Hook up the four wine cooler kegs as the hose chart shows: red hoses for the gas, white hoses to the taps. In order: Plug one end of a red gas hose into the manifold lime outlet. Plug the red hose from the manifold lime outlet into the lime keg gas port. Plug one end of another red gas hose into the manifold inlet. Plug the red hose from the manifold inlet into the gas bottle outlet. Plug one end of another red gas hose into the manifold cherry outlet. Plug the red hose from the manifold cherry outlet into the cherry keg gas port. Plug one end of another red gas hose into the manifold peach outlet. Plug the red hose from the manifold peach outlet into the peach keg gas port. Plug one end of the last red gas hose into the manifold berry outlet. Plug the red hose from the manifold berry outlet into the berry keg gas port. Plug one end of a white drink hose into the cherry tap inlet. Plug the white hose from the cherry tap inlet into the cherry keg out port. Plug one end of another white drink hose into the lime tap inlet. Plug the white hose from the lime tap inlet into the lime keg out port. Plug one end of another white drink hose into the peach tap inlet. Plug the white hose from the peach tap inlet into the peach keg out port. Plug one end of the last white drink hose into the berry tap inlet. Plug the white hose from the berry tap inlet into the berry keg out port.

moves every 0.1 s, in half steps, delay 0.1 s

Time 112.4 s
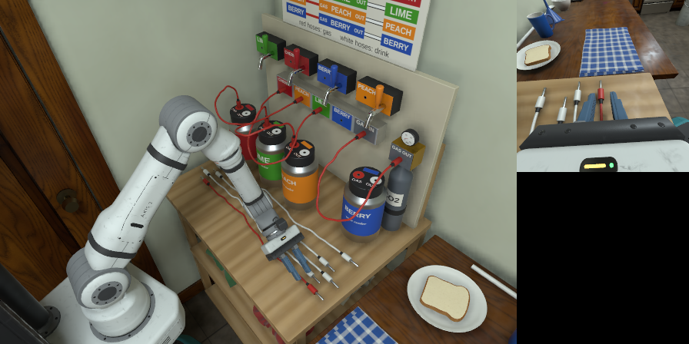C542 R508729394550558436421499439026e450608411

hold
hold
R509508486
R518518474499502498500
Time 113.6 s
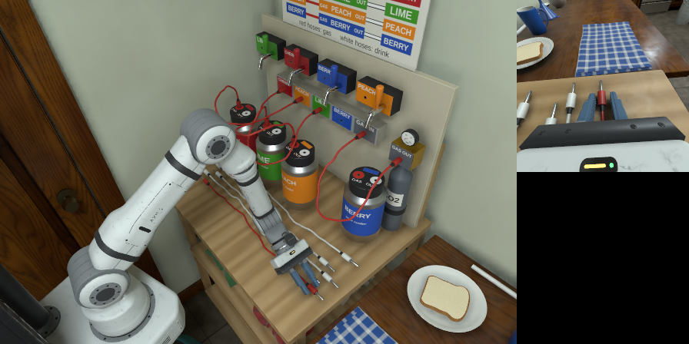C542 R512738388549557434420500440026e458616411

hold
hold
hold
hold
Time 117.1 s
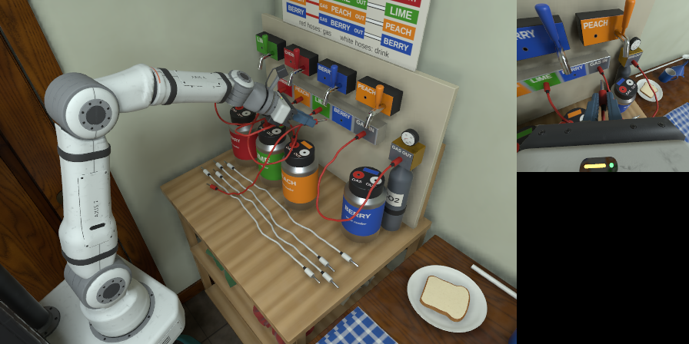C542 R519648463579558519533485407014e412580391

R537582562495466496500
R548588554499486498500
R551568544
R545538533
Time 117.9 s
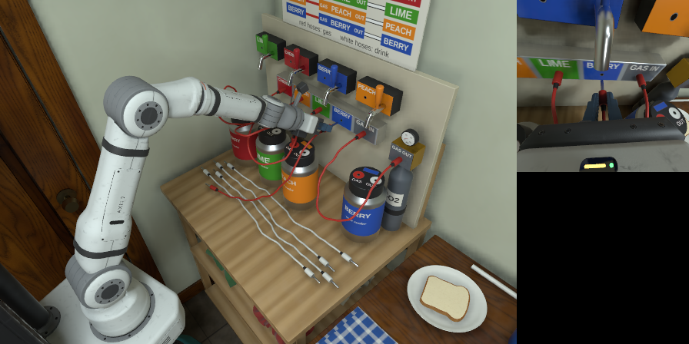C542 R533668481573556538557479421014e430591404

hold
hold
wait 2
R508500504500498500500
R513502507502498499500
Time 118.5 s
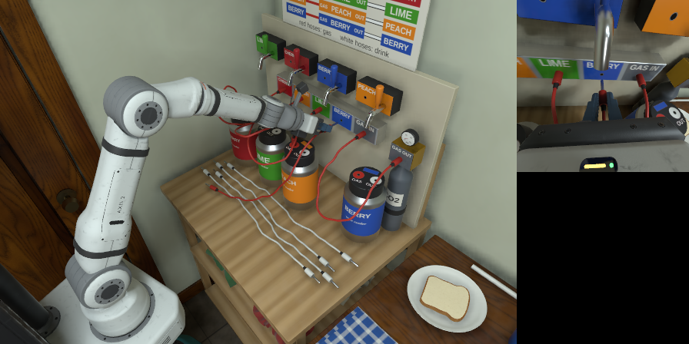C542 R533668481573556538557479421014e430591404

R516502511502498499500
R514500509
R513498507
R512498509
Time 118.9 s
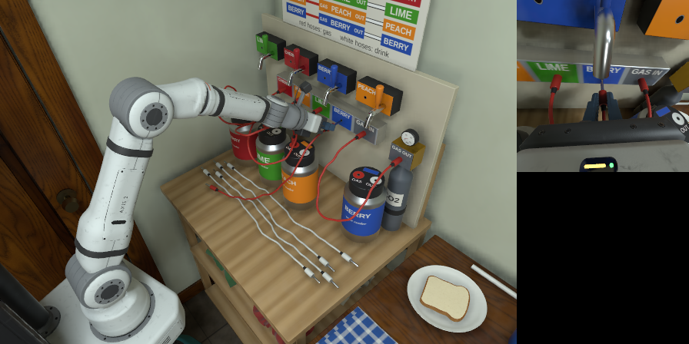C542 R536668483573556540558480421014e432593405

R509498508
hold
hold
hold
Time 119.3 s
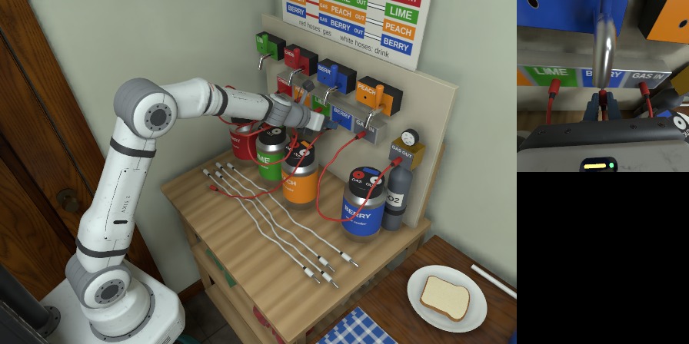C542 R538668484573555540558479421014e433593406

R509500506
R517500512
R523500517
R530500523
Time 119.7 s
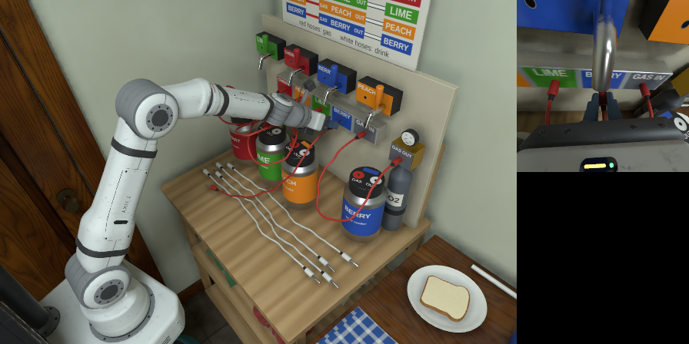C542 R538668485573556539558480421014e434594407

R534502525
R531500524
R531502524
R527502519
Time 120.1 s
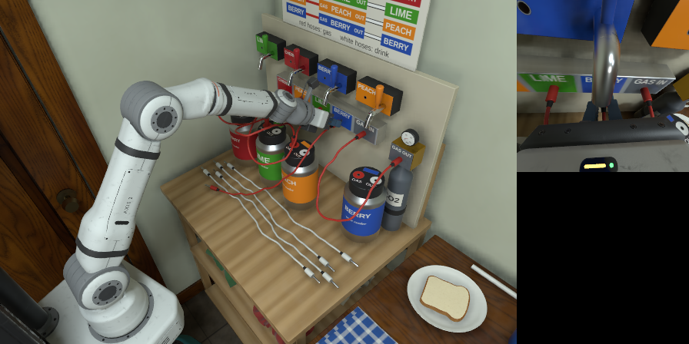C542 R541668487572557539558480421015e437597409

R510502507
R504502502
R503502500
hold
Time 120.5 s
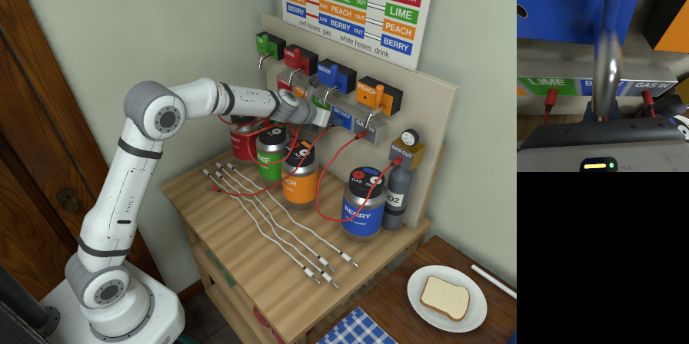C542 R542668488573556539558480421014e436596409

hold
R507500502502500496500
R509500506504498495500
R512500506502498499500
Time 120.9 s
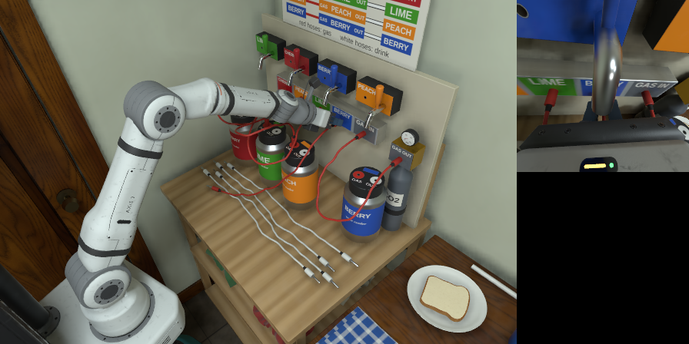C542 R542668488573555540558479421014e436596409

R516498508498496501500
R517498509497500502500
R514498509497504502500
R510500507500508500500
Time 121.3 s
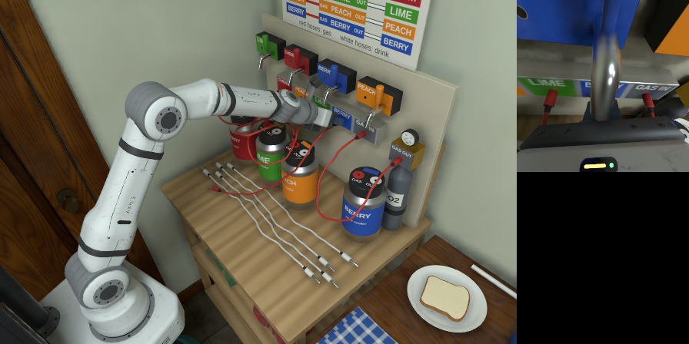C542 R543667488572557540560479423014e437597409

R512500509504506495500
R510500507505502494500
R512502506505496494500
R512500506503496498500
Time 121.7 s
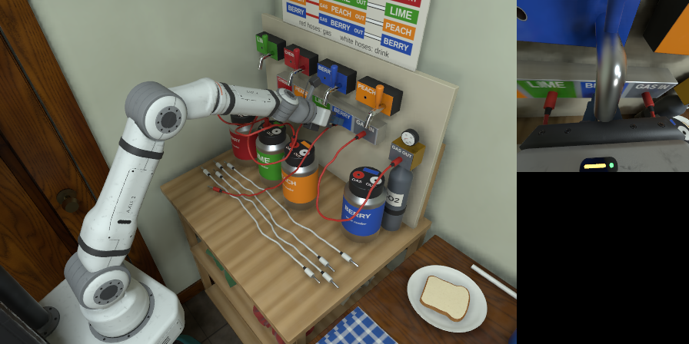C542 R543667488574556538557479421014e437597410

R510498507498500501500
R504498502
R499500498500500500500
R498500497
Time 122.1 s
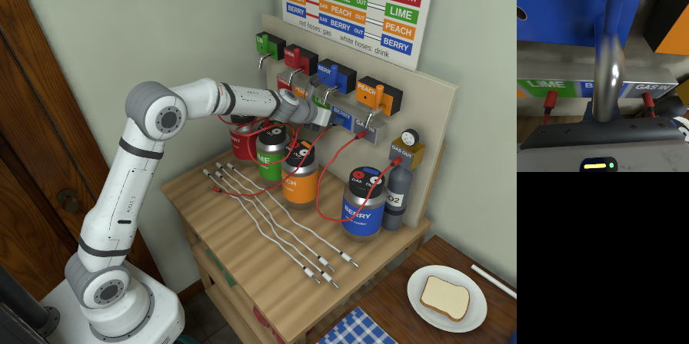C542 R543667488573556539558479421014e437597409

hold
hold
R498500497500500500516
hold
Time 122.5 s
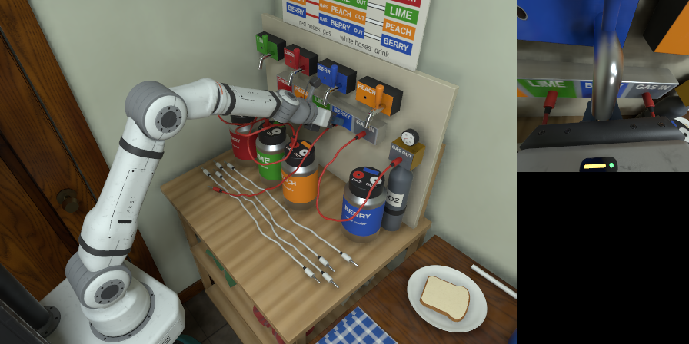C542 R543667488573555540559479422014e436597409

hold
hold
hold
hold
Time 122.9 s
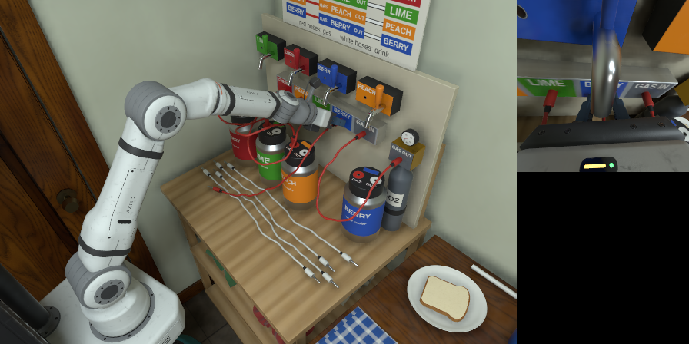C542 R543668488573555540559479422030e436597409

R495494496
R477476483
R456454468
R436430453
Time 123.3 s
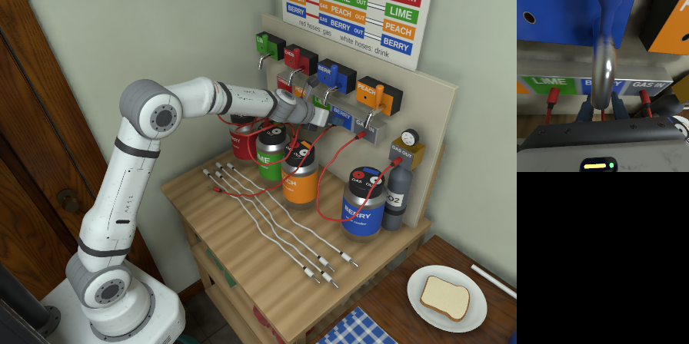C542 R540665486573555540559479422030e434595407

R429418446504504502500
R431416449520518513500
R436424456539536525496
R430434461559550538500
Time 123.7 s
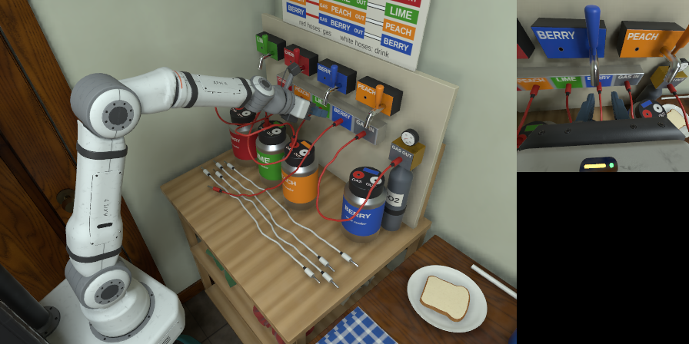C542 R525648475573555539552490415030e420584395

R416442463569558548500
R399460469571560557500
R386482479569560561500
R376500489565560566500
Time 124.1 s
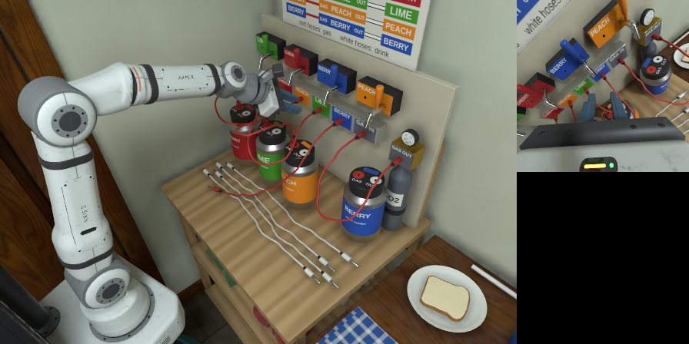C542 R504638468567563539502551414026e402577381

R372510494562560568500
R371518495559560574500
R372526497554560577500
R374536500543562580500
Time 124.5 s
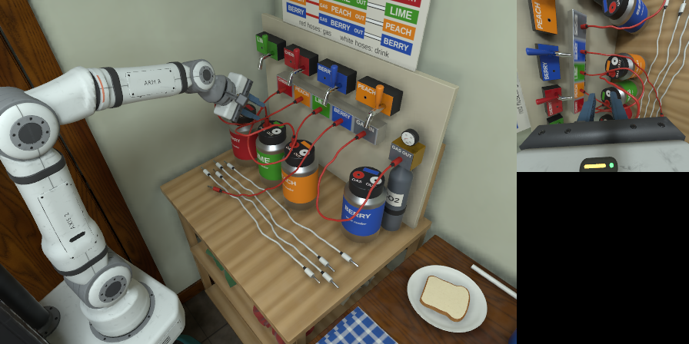C542 R480640467552574542448567447026e394575373

R378550505536564583500
R389568509526566586500
R401580512517568588500
R417590513506570586500
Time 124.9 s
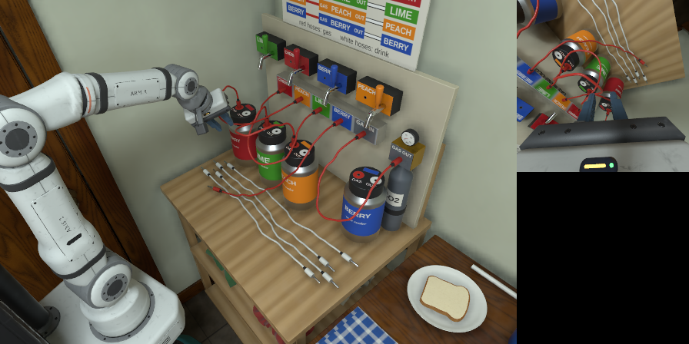C542 R454654468521588543402522503026e391575370

R429594516499570584500
R442596516493572583500
R451596518486574581500
R459596519481576580500
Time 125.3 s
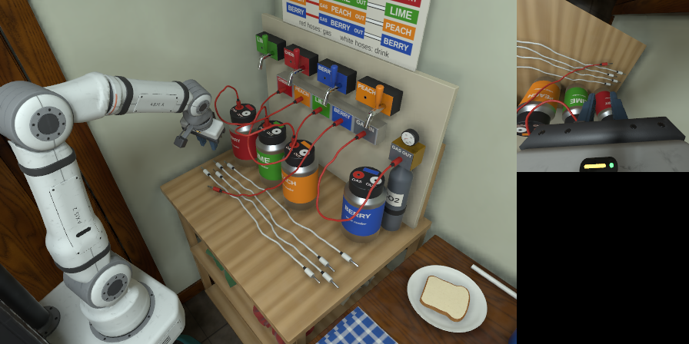C542 R441673471488592537420469552026e400577383

R463594518477576578500
R468592517473574576500
R468590517469572574500
R467588520463572574500
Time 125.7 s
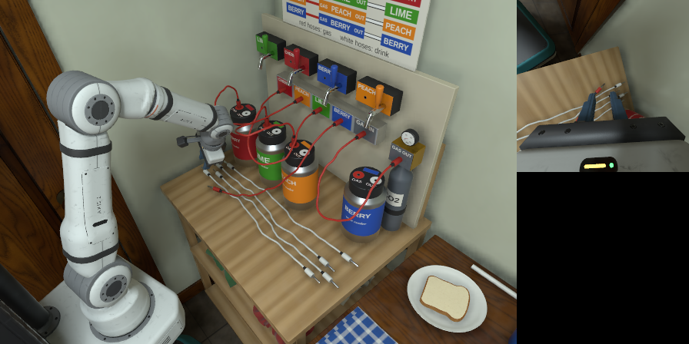C542 R435690475460585534474454585026e411581395

R470584520462570572500
R476580521462566569500
R484576522465560562500
R499572526474544545500
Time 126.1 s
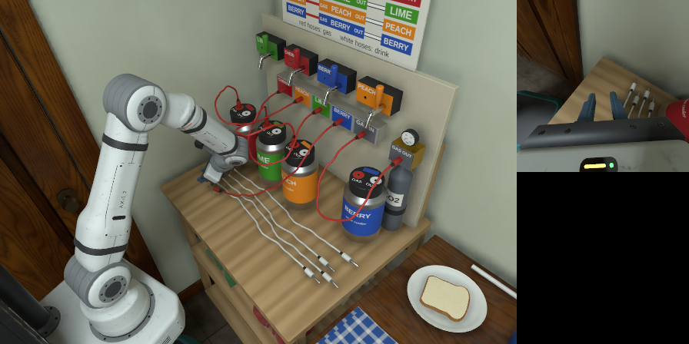C542 R429707479438568538537483591026e426593411

R517568529485526527500
R537564535494512512500
R550562540
R548552536
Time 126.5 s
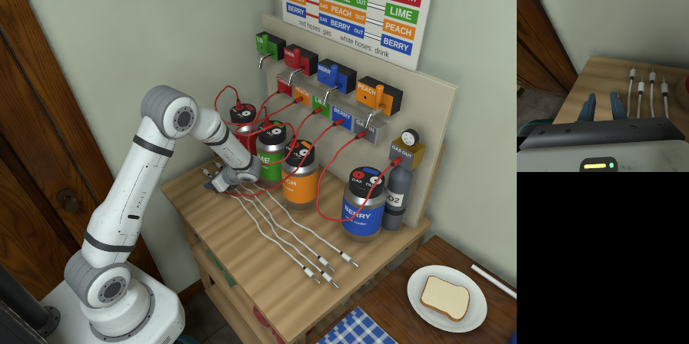C542 R434722486433561542554500584026e438607422

R538540526
R521522514
hold
hold
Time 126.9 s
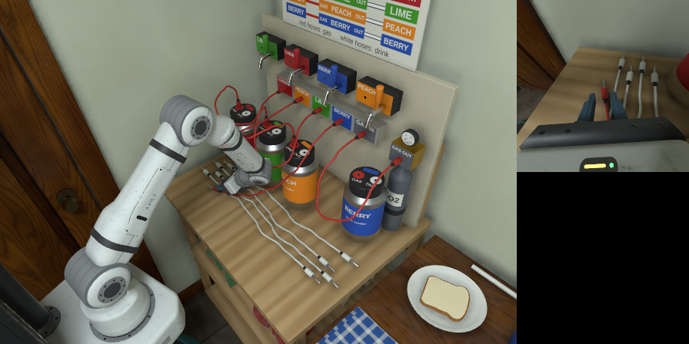C542 R441729491433561543554500584026e445616428

hold
hold
hold
R487510510501498502500
R476520518502496506500
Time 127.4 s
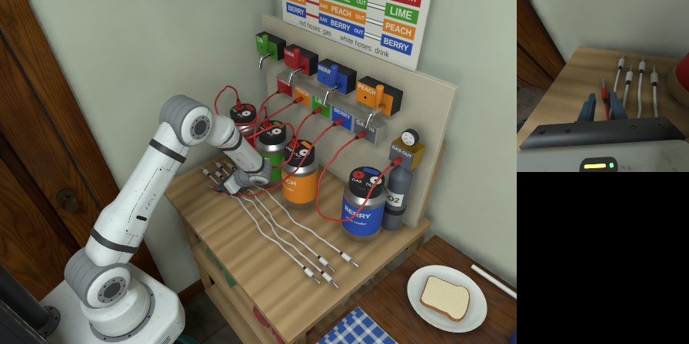C542 R440729491433561543554500584026e445616427

R471528522502496506500
R475530517504496505500
R484528509
R494528505
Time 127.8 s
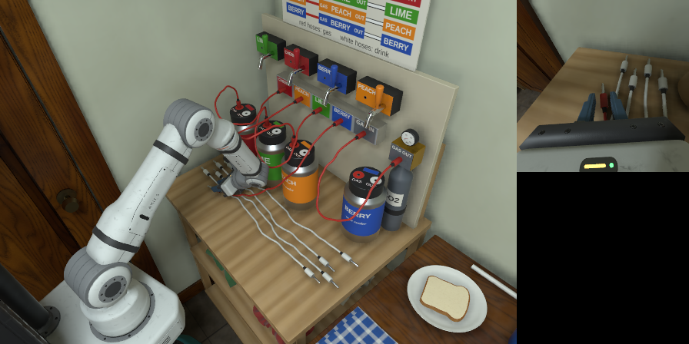C542 R435735495430557542551500586026e445622432

R498518501
hold
R499508498497500500473
hold
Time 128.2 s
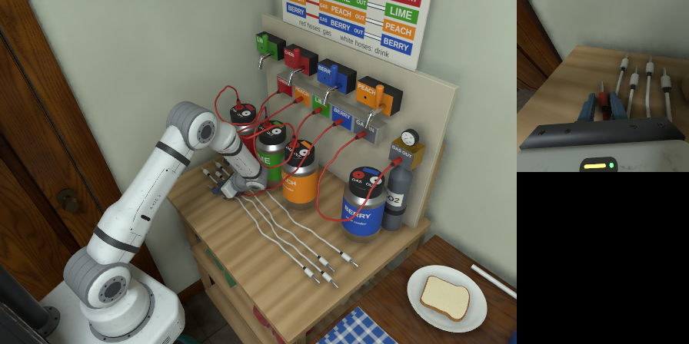C542 R435737495429557542551499586026e445624434

hold
hold
hold
hold
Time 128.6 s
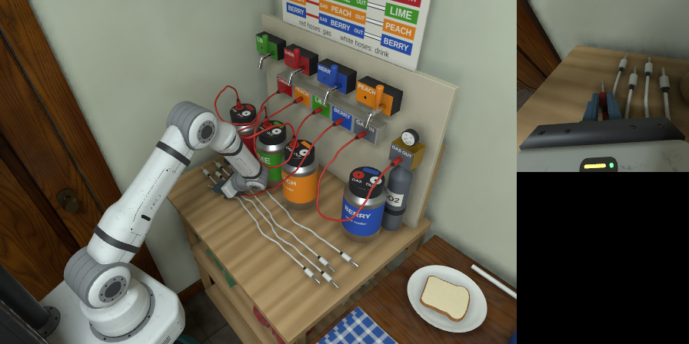C542 R435737496430557543551499586014e445624434

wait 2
R496474495
R492438493497496500500
R482404486504484495500
R471392472509470488500
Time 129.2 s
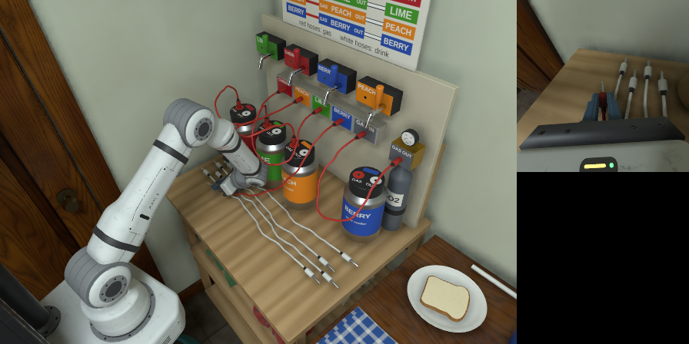C542 R435731495429557541550500586014e443620432

R468386454514456482500
R470384437516448478500
R481386419513446477500
R491390406509448476500
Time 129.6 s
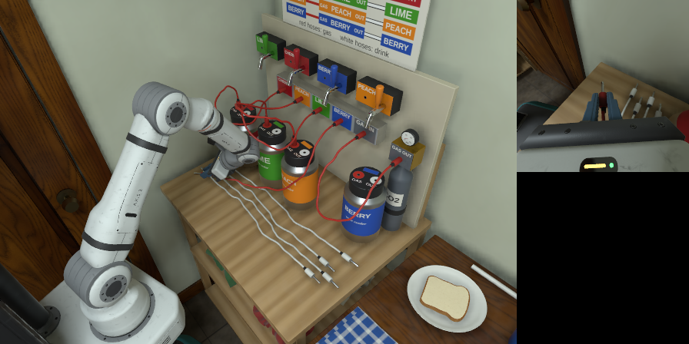C542 R428708486427563527524487596014e432602422

R502396398508450474500
R509400393507450472500
R513404392503452470500
R514404393501454469500
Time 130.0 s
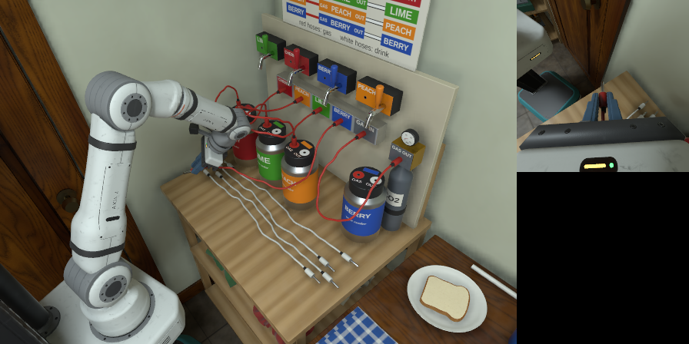C542 R428684463437577504481479596014e416584400

R519404393497456467500
R526406392496460465500
R541410393493466465500
R558416395492468466500
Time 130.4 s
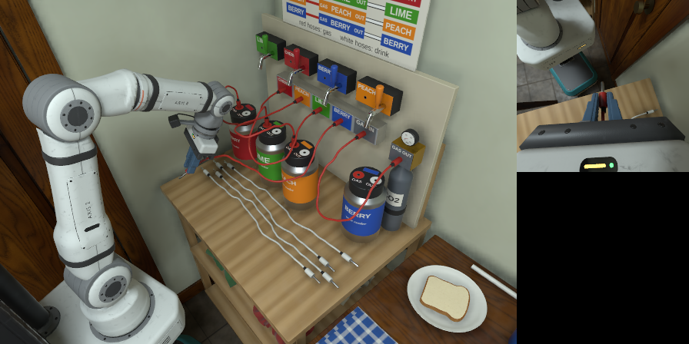C542 R433665441458590488451488586014e400576380

R580426404502460473500
R597440416514450479500
R614454425518440484500
R626466431512434486500
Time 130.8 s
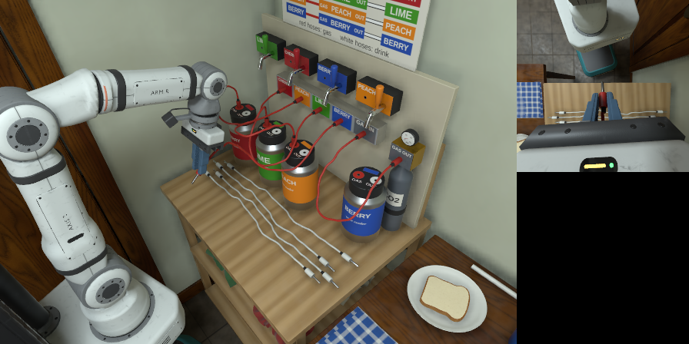C542 R447652424477596484430495571014e394575372

R635476440504430489500
R638482443501428492500
R639482444498424494500
R640482449494422495500
